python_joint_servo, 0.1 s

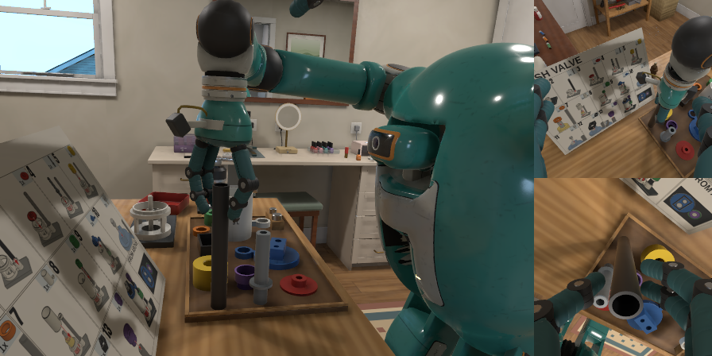R joints 106 21 -69 76 93 -96 129, 458 80 168, 0 0 -100, 62 -79 0, 32, tips 0 -26 146, 12 24 146, -12 24 146. L joints 56 95 4 126 -78 69 -66, 425 231 425, 70 -45 -56, -57 -82 -4, 126, tips 0 75 145, 12 -74 147, -12 -74 147. Torso joints 468. Base. Camera 495 589 333, -19 -95 -23, -98 18 5
right.servo_j([1.847, 0.373, -1.200, 1.334, 1.622, -1.668, 2.255])
right.gripper.move(0.032)
right.move_thumb(0.000, -0.026, 0.146)
right.move_index(0.012, 0.024, 0.146)
right.move_middle(-0.012, 0.024, 0.146)
left.servo_j([0.971, 1.658, 0.077, 2.202, -1.361, 1.206, -1.158])
left.gripper.move(0.126)
left.move_thumb(0.000, 0.075, 0.145)
left.move_index(0.012, -0.074, 0.147)
left.move_middle(-0.012, -0.074, 0.147)
torso.move(0.468)
base.move(0.000, 0.000, 0.000)

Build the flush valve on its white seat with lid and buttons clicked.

right.gripper.move(0.026)
right.move_thumb(0.000, -0.021, 0.146)
right.move_index(0.012, 0.020, 0.146)
right.move_middle(-0.012, 0.020, 0.146)
left.servo_j([0.970, 1.658, 0.078, 2.202, -1.361, 1.206, -1.158])
